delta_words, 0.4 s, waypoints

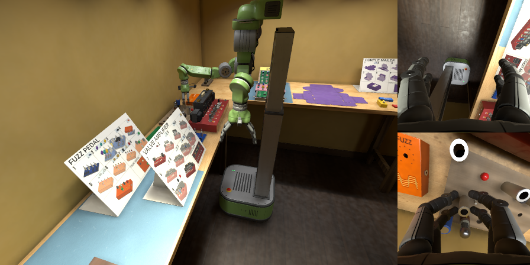R -129 643 1561, 1 100 0, 6 0 -100, 17, tips 19 -17 147, 18 17 147, -18 20 147, -18 -19 147. L 156 519 798, 0 100 0, -98 0 18, 126, tips 18 74 147, 18 -74 147, -18 -74 147, -18 74 147. Base. Camera 722, -2 51 86, 100 4 0

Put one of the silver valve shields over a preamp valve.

R right 0 tipleft 1 close 16t500508500i500491500m500500500r500500500 L right 0 B500500500
